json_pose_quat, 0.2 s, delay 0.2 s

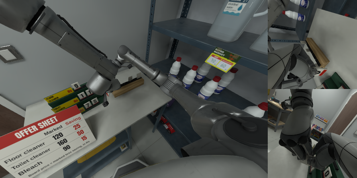R 596 -4 206, -23 25 -94, -24 92 30, 0, tips 17 39 134, 18 59 136, 7 49 67, -11 47 60. L 571 -14 200, 53 36 -77, -34 92 20, 0, tips 17 -40 134, 18 -56 136, 7 -47 70, -11 -45 62. Base. Camera 132 -27 657, 64 -22 -73, -32 -95 0
{"right": {"position": [0.596, -0.004, 0.206], "rotation": [0.096, 0.137, -0.976, -0.142], "gripper": 0.000, "thumb": [0.017, 0.039, 0.134], "index": [0.018, 0.059, 0.136], "middle": [0.007, 0.049, 0.067], "ring": [-0.011, 0.047, 0.060]}, "left": {"position": [0.571, -0.014, 0.200], "rotation": [0.304, -0.132, 0.932, 0.148], "gripper": 0.000, "thumb": [0.017, -0.040, 0.134], "index": [0.018, -0.056, 0.136], "middle": [0.007, -0.047, 0.070], "ring": [-0.011, -0.045, 0.062]}, "base": [0.000, 0.000, 0.000]}

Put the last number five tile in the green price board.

{"right": {"position": [0.622, -0.026, 0.227], "rotation": [0.098, 0.072, -0.983, -0.140], "gripper": 0.015, "thumb": [0.016, 0.028, 0.134], "index": [0.017, 0.074, 0.135], "middle": [0.007, 0.047, 0.075], "ring": [-0.011, 0.046, 0.067]}, "left": {"position": [0.577, -0.001, 0.190], "rotation": [0.301, -0.151, 0.929, 0.150], "gripper": 0.001, "thumb": [0.021, -0.070, 0.121], "index": [0.024, -0.027, 0.121], "middle": [0.007, -0.048, 0.068], "ring": [-0.011, -0.046, 0.061]}}
